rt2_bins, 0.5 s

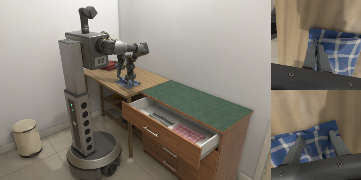R 465 -100 797, 0 0 -100, -99 11 0, 57. L 473 91 858, -23 4 -97, 96 -17 -23, 6. Base. Camera -984 -1543 1670, 66 63 -41, 68 -73 -2

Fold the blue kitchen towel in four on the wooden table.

0 128 128 128 128 128 128 122 119 129 133 129 136 129 239 128 128 128
